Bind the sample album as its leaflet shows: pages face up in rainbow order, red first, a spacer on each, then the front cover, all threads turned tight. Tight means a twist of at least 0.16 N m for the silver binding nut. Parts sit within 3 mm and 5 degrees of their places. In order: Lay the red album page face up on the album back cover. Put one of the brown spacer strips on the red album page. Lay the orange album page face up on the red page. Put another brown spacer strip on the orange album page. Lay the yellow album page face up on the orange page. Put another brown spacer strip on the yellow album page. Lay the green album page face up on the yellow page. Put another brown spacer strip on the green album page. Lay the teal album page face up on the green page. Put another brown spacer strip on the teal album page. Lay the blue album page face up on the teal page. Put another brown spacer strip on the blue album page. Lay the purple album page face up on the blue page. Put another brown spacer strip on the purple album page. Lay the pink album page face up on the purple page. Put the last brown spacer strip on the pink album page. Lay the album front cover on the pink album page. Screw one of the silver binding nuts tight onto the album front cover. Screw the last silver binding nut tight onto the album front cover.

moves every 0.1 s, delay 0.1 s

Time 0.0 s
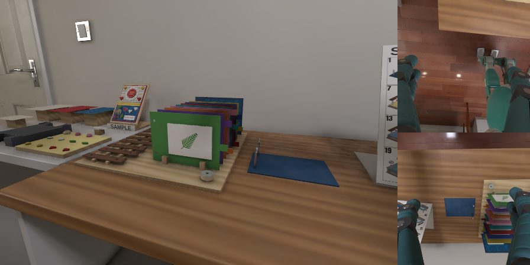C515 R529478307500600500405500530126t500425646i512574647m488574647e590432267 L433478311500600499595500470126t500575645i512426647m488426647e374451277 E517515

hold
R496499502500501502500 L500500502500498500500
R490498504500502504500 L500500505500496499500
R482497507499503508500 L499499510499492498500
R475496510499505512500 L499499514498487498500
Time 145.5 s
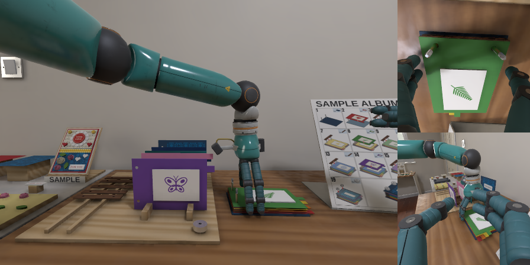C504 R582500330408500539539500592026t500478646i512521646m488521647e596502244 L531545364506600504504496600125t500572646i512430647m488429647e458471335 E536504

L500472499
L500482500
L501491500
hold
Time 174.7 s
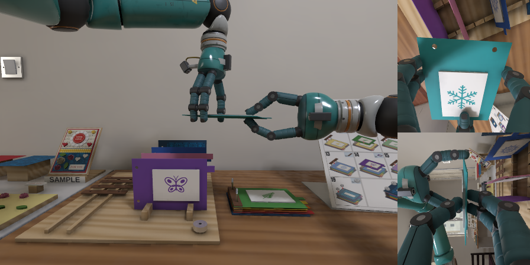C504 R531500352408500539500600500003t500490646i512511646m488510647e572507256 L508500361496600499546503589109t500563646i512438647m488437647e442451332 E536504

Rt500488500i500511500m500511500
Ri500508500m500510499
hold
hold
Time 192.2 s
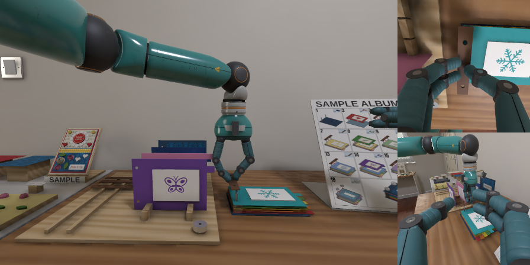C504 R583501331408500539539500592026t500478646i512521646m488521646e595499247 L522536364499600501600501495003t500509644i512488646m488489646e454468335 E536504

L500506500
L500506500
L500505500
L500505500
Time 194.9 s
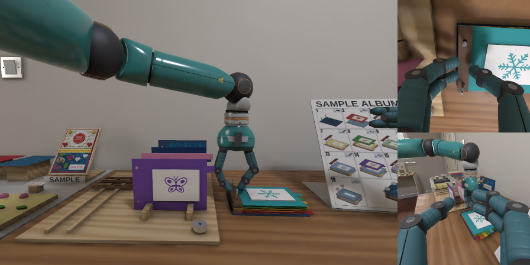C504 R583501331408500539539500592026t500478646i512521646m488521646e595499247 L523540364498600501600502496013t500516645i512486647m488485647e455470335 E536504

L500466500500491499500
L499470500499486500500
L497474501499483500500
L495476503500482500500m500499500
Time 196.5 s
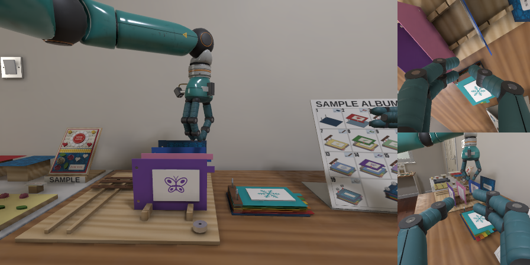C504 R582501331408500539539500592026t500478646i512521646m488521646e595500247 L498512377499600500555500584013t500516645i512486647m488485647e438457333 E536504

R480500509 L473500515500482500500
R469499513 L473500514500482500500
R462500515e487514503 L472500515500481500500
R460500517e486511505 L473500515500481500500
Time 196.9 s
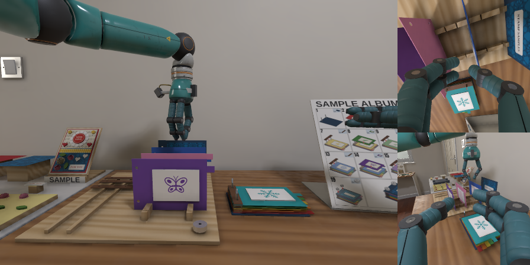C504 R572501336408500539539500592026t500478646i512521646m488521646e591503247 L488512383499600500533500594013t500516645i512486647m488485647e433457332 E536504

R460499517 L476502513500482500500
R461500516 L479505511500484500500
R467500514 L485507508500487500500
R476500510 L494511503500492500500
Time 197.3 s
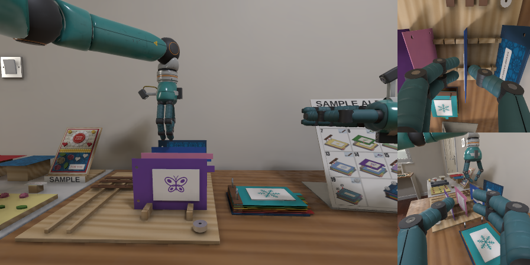C504 R555500343408500538538500592026t500478646i512521646m488521646e584507250 L478514388500600500507500600013t500516645i512486647m488485647e430457331 E536504

R486500506 L499510501
R495500502 L500505500
hold
hold
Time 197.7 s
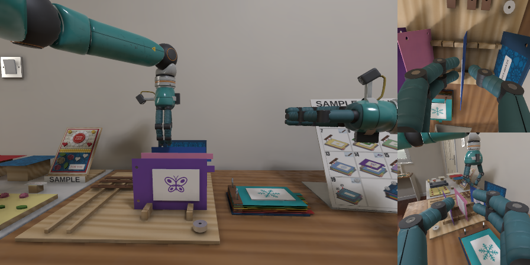C504 R550500345408500539539500592026t500478646i512521646m488521646e580508252 L477517389500600500503500600013t500516645i512486647m488485647e429459331 E536504

hold
L502505500
L502511500
L502514500
L501512500
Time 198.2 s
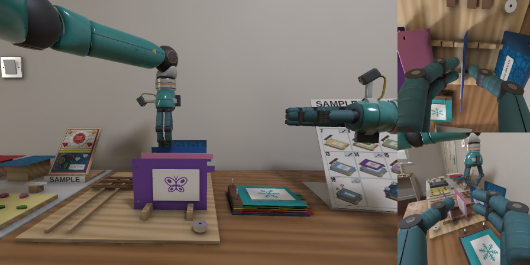C504 R550500345408500539539500592026t500478646i512521646m488521646e581508252 L478520389499600500503500600013t500516645i512486647m488485647e429460332 E536504

L500507500
hold
hold
hold
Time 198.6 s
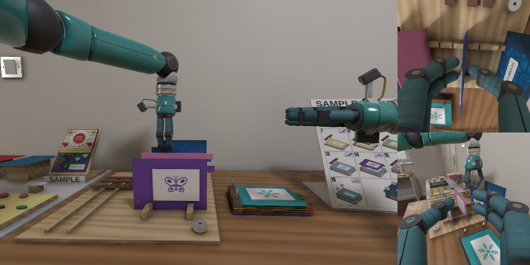C504 R550500345408500539539500592026t500478646i512521646m488521646e580508252 L478522389500600500503500600013t500516645i512486647m488485647e429461332 E536504

Lt500496500i500505500m500505500
hold
Lt500496500i500505500m500506500
Lt500496500i500505500m500506500
Lt500496500i500505500m500506500
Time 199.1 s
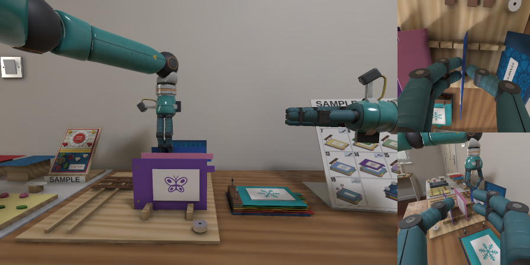C504 R550500345408500539539500592026t500478646i512521646m488521646e580508252 L478522389500600500503500600004t500512645i512490647m488491647e429461332 E536504

Lt500496501i500505500
L500496500t500499500i500501499m500502499
L500490500t500495497i500504497m500505497
L500482500t500490494i500507496m500508495
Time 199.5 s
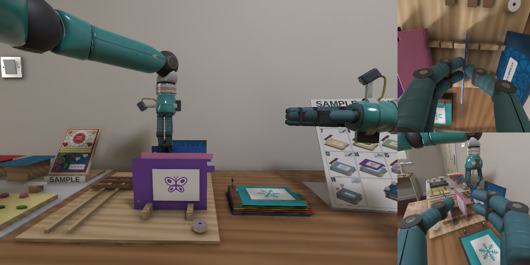C504 R550500345408500539539500592026t500478646i512521646m488521646e580508252 L478521389500600500503500600000t500509646i512494646m488494647e429460332 E536504

L500474500t500488493i500509496m500510495
L500464500e504485498
Re500499500 L500455500t500489495e505481497
L501450499500500499500
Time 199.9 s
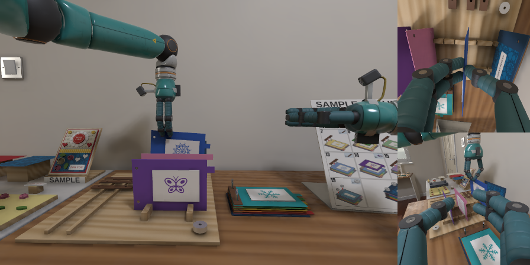C504 R550500345408500539539500592026t500478646i512521646m488521646e580508252 L478508389500600500503500600000t500508644i512494646m488495646e430457331 E536504

R500502500500500500500 L500450499
L504454496500503500500
L511468489499507501500
L521482481498510501500
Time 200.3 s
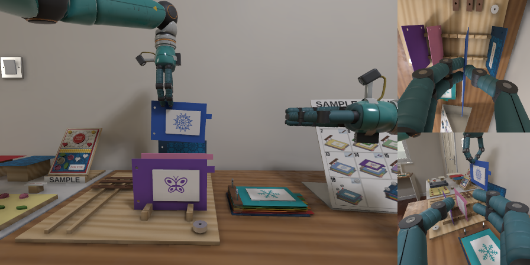C504 R550500345408500539539500592026t500478646i512521646m488521646e580508252 L480486387500600500507500600000t500508645i512494646m488495646e435448330 E536504

L531494473498511500500
L538500468499511500500
L539501466499512500500
R498500501 L539501466498512500500
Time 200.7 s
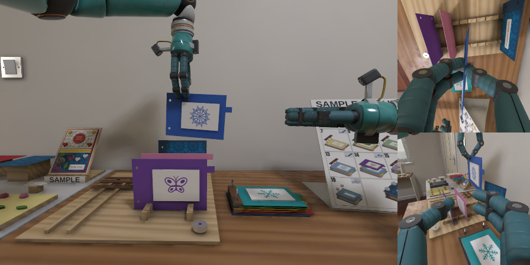C504 R550501345408500539539500592026t500478646i512521646m488521646e580508252 L493485375499600498522502597000t500508645i512494646m488495646e437447330 E536504

R493500503 L537502467498511500500e515497501
R484500507 L531502473499509500500e514495500
R474499510 L520501482499506500500e509499500
R469499513 L511500490499503500500
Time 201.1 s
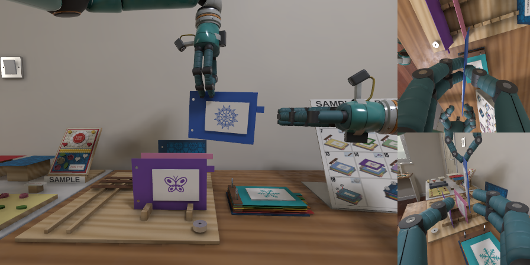C504 R545500347408500539539500592026t500478646i512521646m488521646e579508253 L507486362498600497537504593000t500508645i512494646m488495646e443446331 E536504

R470500513
R476500510
R483500507
R490500504
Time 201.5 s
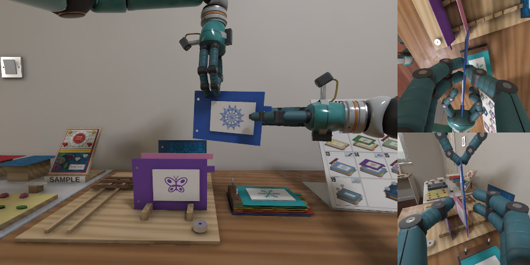C504 R533500352408500538538500592026t500478646i512521646m488521646e572506256 L509486361498600496538504592000t500508645i512494646m488495646e445446331 E536504

L500500500
hold
hold
Rt500505500i500496500m500496500
Rt500506500i500495500m500495500
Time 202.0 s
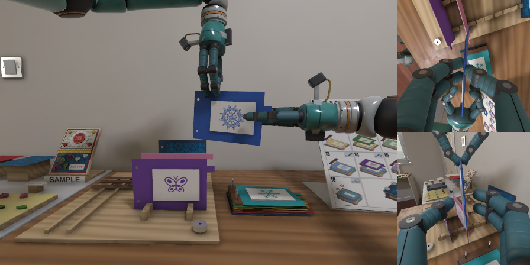C504 R531500353408500539539500592024t500479646i512520646m488521646e570506257 L509486361498600496538504592000t500508645i512494646m488495646e445446331 E536504

Rt500506500m500495500
Rt500506500i500495500m500495500
Rt500506500i500495500m500495500
Rt500506500i500495500m500495500
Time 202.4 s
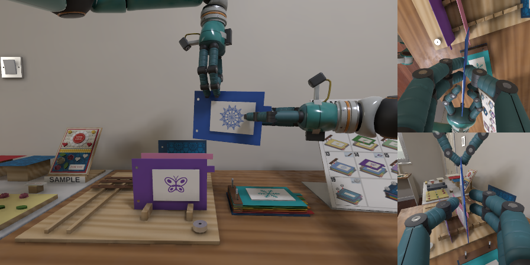C504 R531500353408500539539500592012t500486646i512515647m488515647e570506257 L509486361498600496538504592000t500508645i512494646m488495646e445446331 E536504

Rt500506500i500495500m500495500
Rt500506500i500495500m500495500
Ri500495500m500495500
Rt500502499i500499500m500499500
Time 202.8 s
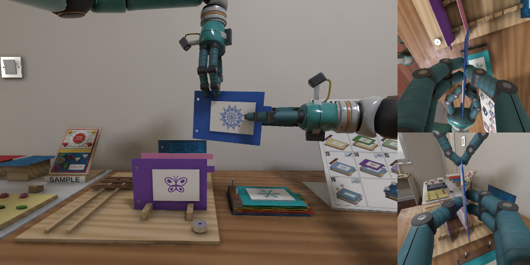C504 R531500353408500539539500592001t500491647i512510647m488511647e570506257 L509486361498600496538504592000t500508645i512494646m488495646e445446331 E536504

Rt500507497i500496498m500495498
Rt500512494i500493496m500492496
Rt500514492i500490495m500489495
Rt500513493
Rt500513494i500490496
hold
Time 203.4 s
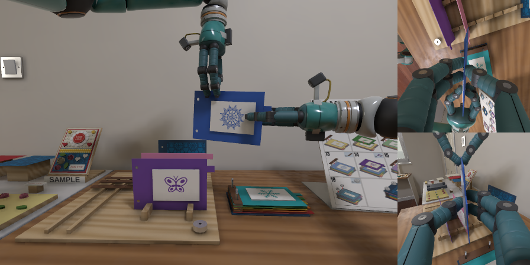C504 R531500353408500539539500592000t500493646i512509646m488510647e570506257 L509486361498600496538504592000t500508645i512494646m488495646e445446331 E536504

hold
Lt500494497i500504498m500504498
Lt500499500i500501500m500501500
Lt500502500i500499500m500498500
Lt500503500i500497500m500497500
Lt500503500i500496500m500496500
Lt500508500i500491500m500491500
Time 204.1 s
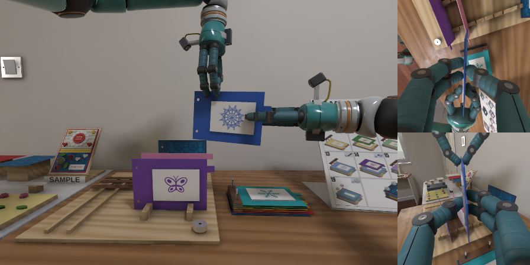C504 R531500353408500539539500592000t500493646i512509646m488510647e570506257 L509486361498600496538504592002t500511645i512492646m488492646e445446331 E536504

Lt500516500i500484500m500483500
Lt500523500i500477500m500477500
Lt500526500i500473500m500473500
Lt500527500i500472500m500472500
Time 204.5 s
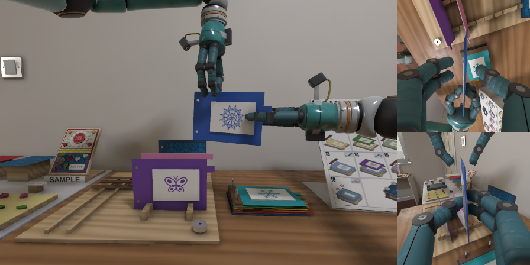C504 R531500353408500539539500592000t500493646i512509646m488510647e570506257 L509486361498600496538504592040t500530645i512473646m488473647e445446331 E536504

Lt500526500i500472500m500472500
Lt500527500i500475500m500475500
Lt500518501i500481500m500478500
Lt500510500i500486499m500485499
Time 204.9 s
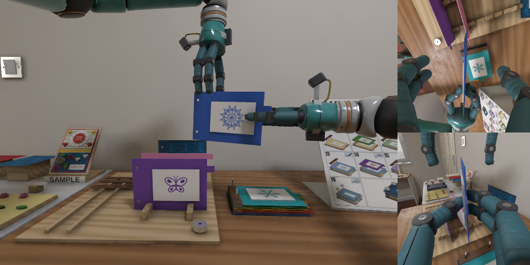C504 R531500353408500539539500592000t500493646i512509646m488510647e570506257 L509486361498600496538504592108t500564646i512439647m488439647e445446331 E536504

Lt500507499
hold
Lt500502499i500498500
hold
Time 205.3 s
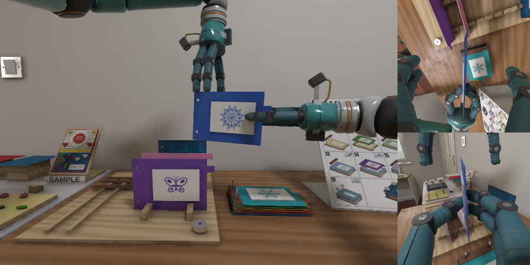C504 R531500353408500539539500592000t500493646i512509646m488510647e570506257 L509486361498600496538504592126t500573645i512429646m488429646e445446331 E536504

hold
hold
L500497500
L500491500
L500487500500501499500
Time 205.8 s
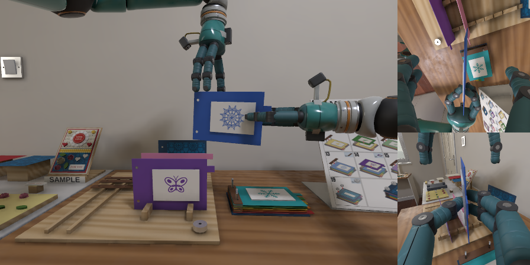C504 R531500353408500539539500592000t500493646i512509646m488510647e570506257 L509485361498600496538504592126t500572645i512428646m488428646e445446331 E536504

L500487500
R500500500494500503500 L499491500501502500500
R500500500483500507500 L500495500502503500500
R500500500471500512500 L500498500502503500500
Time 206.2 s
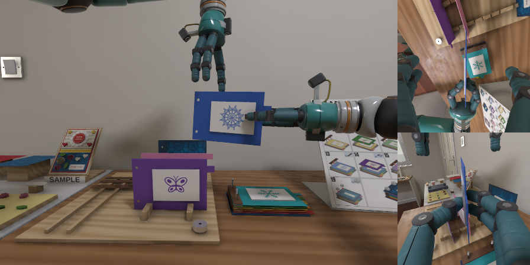C504 R531500353408500539538508592000t500493646i512509646m488510647e570506257 L509480361499600497540503591126t500572645i512428646m488428646e445444330 E536504

R500500500462500516500 L500499500501503499500
R500500500457500519500 L500500500501503499500
R500500500455500520500 L500500500501503499500
R500500500454499520500 L500503501501502499500
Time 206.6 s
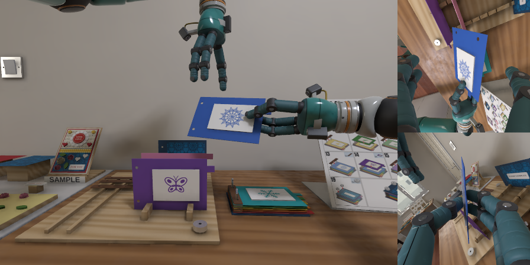C504 R531501353408500539529566570000t500493646i512509646m488510647e571506257 L509480361500600499545501589126t500572645i512428646m488428646e445444330 E536504

R500499500455499519500 L499509501501501500500
R500499501459500517500 L499514501
R500500500466500515500 L500516501
R500500500477500510500e504499499 L500516501
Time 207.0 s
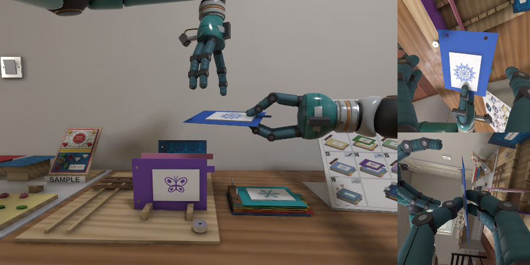C504 R531500353408500538506599515000t500493646i512509646m488510647e571505257 L509484361500600500546500589126t500572645i512428646m488428646e443445331 E536504

R500500500489500504500 L499516501
L499515501
L500513501
L500509500
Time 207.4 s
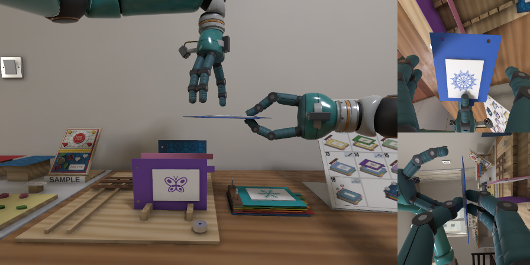C504 R531500353408500539500600500000t500493646i512509646m488510647e572505257 L509491362500600500546500589126t500572645i512428646m488428646e442448331 E536504

L500505500
L500501500
hold
hold
L500506501502499501500
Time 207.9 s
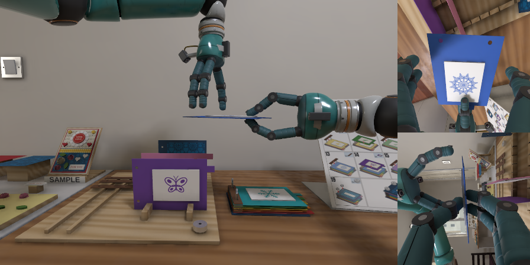C504 R531500353408500539500600500000t500493646i512509646m488510647e572505257 L509493362500600500546500589126t500572645i512428646m488428646e441449332 E536504

L500513501504499502500
L499517501503499501500
L499516501
L500510501
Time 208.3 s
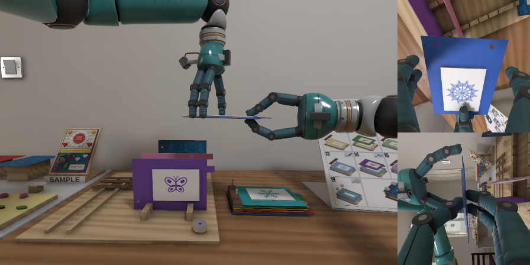C504 R531500353408500539500600500000t500493646i512509646m488510647e572505257 L508499362499600504545497589126t500572645i512428646m488428646e440451332 E536504

hold
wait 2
Lt500490500i500509500m500509500
Lt500488500i500512500m500512500
Lt500493501i500501500m500502500
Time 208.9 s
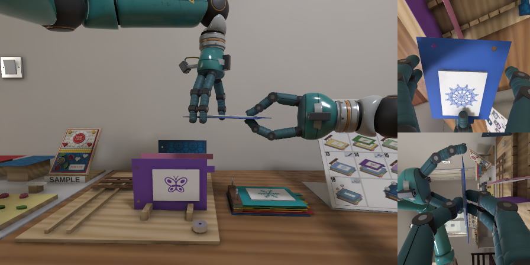C504 R531500353408500539500600500000t500493646i512509646m488510647e572505257 L508500362499600504545497589122t500570645i512431647m488431647e440451332 E536504

Lt500490503i500506502m500507502
Lt500478504i500517504m500517504
Lt500470502i500525504m500525504
hold
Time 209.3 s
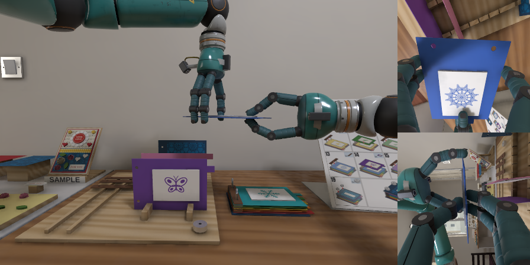C504 R531500353408500539500600500000t500493646i512509646m488509647e572505257 L508500362499600504545497589110t500563647i512436648m488436647e440451332 E536504

Lt500469500i500524502m500524502
hold
hold
Li500523502
Rt500506497i500494498m500494498
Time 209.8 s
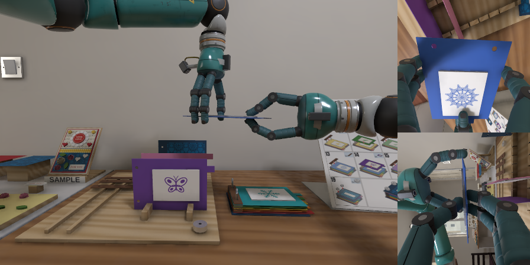C504 R531500353408500539500600500000t500492646i512509647m488510647e572505257 L508500362499600504545497589109t500563646i512437648m488437647e440451332 E536504

Rt500501500i500499500m500499500
Rt500499500i500501500m500502500
Rt500498500i500503500m500503500
Rt500496499i500504499m500504499
Rt500490500i500508500m500507500
Rt500488500i500511500m500509500
Ri500507500
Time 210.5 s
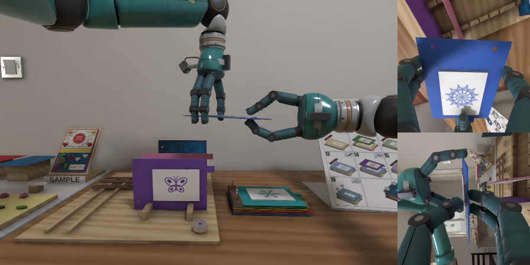C504 R531500353408500539500600500010t500487646i512514646m488514646e572505257 L508500362499600504545497589109t500563646i512438648m488437647e440451332 E536504

Ri500503500
hold
R504501499 L498500500
R510501496 L496500501
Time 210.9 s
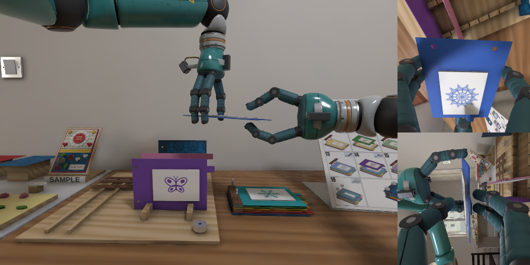C504 R531500353408500538500600500026t500478646i512521647m488521647e572505257 L508500362499600504545497589109t500563646i512438648m488437647e440451332 E536504

R518500492501500500500 L492500504
R526500489503500499500 L487500506
R528500489508500497500 L489493509500499500500
R522500490513500495500 L498481513500496500500
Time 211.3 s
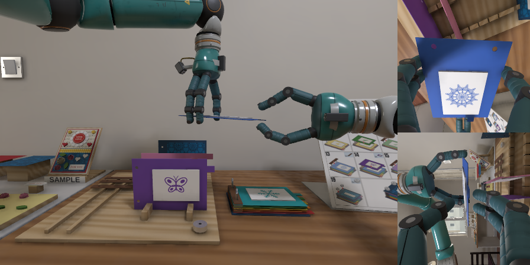C504 R540501349408500539501600503026t500478646i512521647m488521647e578507254 L504500364499600504545497589109t500563646i512438648m488437647e437451331 E536504

R518500492515500493500 L507483517500492500500
R517500493516500493500 L512501520499490500500e523497502
R517500494517500493500 L518521517499489500500e524506504
R516500494517500493500 L526534508499489499500e524514506
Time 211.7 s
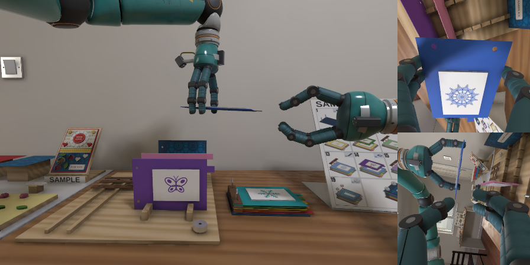C504 R548500346408500539510597523026t500478646i512521647m488521647e581508252 L507496371498600503535498594108t500563646i512438648m488437647e443450332 E536504

R516500493516500493500 L531541498500490499500
R517501492516500493500 L532543491500492499500
R517499493517500493500 L532542488500493499500
R516500493516500493500 L531542487499492500500
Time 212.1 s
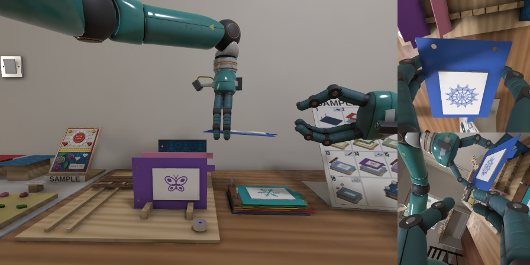C504 R555500343408500539520586547026t500478646i512521647m488521647e584508250 L519512371499600502521499598108t500563646i512438648m488437647e454456334 E536504

R516501494516500493500 L530541486499491499500
R517501494516500493500 L530539486500491499500
R517500493516500493500 L523533489500493499500
R517499493516500493500 L513524494500496499500
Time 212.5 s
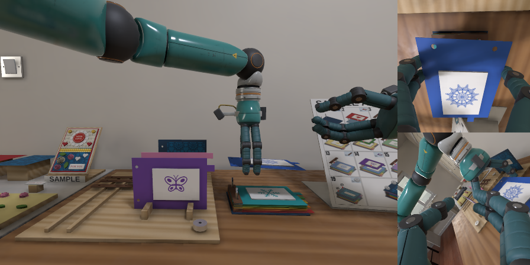C504 R563500340408500539529567568026t500478646i512521647m488521647e588507248 L534532364499600501507500600108t500563646i512438648m488437647e466467334 E536504

R516500493516500493500 L504515498
R516500493517500493500
R516500493516500493500 L500501500
R516500493516500493500
